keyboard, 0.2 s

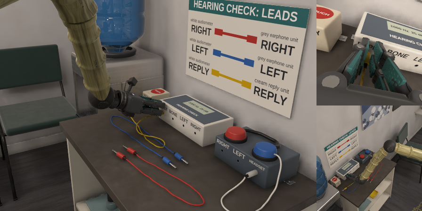R 2 455 1091, 79 37 49, 52 1 -85, 13. Camera 516, 0 38 93, 100 -1 0

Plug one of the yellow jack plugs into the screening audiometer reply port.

> x13
